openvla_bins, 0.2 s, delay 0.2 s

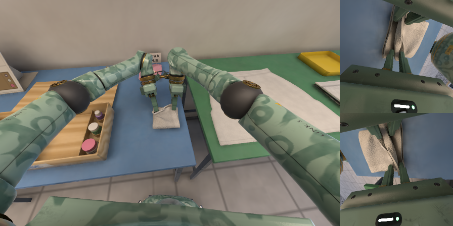R 18 -32 584, -7 85 53, -10 -53 84, 16. L -66 -23 576, 21 90 37, 9 36 -93, 16. Base. Head 4 54. Camera 487, 0 -59 -81

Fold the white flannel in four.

127 124 130 133 128 128 38 127 124 130 133 128 128 36 128 128 128 128 128
